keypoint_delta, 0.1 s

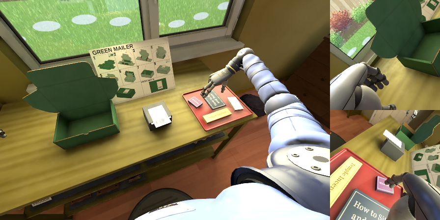R 272 516 530, -5 100 -2, -95 -5 -31, 96, tips 15 -12 123, 23 105 124, 6 106 125, -10 40 66, -21 39 59. L -601 434 196, 4 98 21, -16 21 -96, 40, tips 15 -19 125, 21 -74 126, 4 -74 126, -13 -75 121, -28 -76 110. Base. Head -20 52. Camera 588, 0 78 62, 100 0 0

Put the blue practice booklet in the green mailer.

R511513508508496506510504499t500500500i500500500m500500500r500500500l500500500 L500500500499501495500499504t500500500m500500500r500500500l500500500 B500500500
